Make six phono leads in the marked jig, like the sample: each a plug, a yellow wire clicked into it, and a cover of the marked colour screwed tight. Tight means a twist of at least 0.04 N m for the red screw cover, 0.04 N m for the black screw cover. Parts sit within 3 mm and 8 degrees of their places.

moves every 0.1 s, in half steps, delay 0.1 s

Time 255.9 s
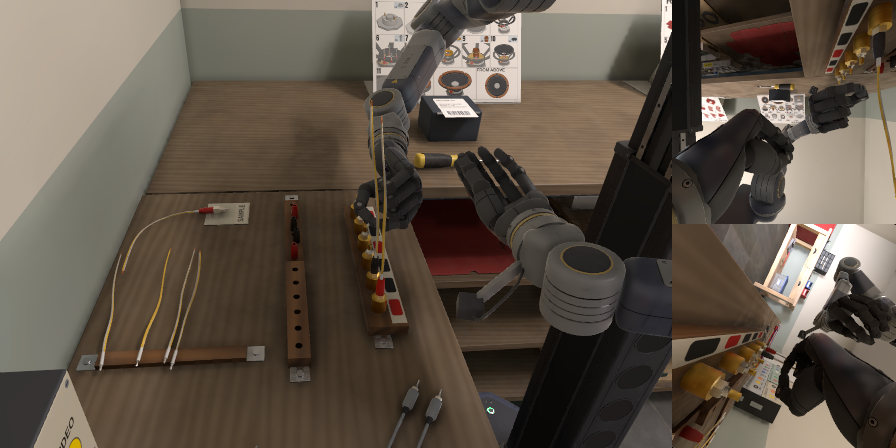C534 R517601397438530427577502436000t517539606i519551607m507543568r490542560l479540554e556555516 L546575395454454576461434436000t515459623i522449626m504450625r488449622l473447609e634573315

R502502498
hold
hold
hold
R502500500
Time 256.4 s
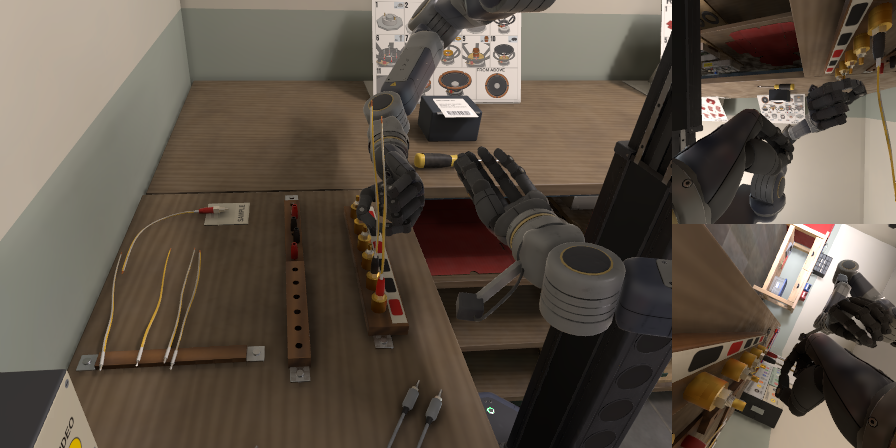C534 R517602396440531427578502437000t517539606i519551607m507543568r490542560l479540554e555555516 L546575395454454576461434436000t515459623i522449626m504450625r488449622l473447609e634573315

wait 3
R509488505r500499501l500500501
R516476512502500502500t501499499i500502500m499500502r500500502l500500502
R513468521504504498500t500496500i499507501r500499504l500500503
R501466526505510489500t500494501i499509501m500500502r500499505l500500503
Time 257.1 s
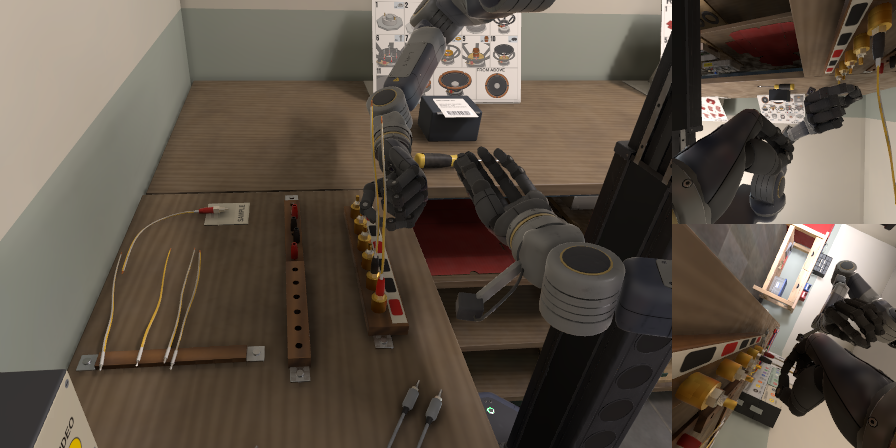C534 R519599398439531427578502437000t517539606i519552607m507543568r490541561l479540555e556553517 L546575395454454576461434436000t515459623i522449626m504450625r488449622l473447609e634573315

R477470529506522481500t500495500m500500502
R455478526505532475500m500500502
R440486520502536471500m500500502l500499501
R433490514498540468500m500500502
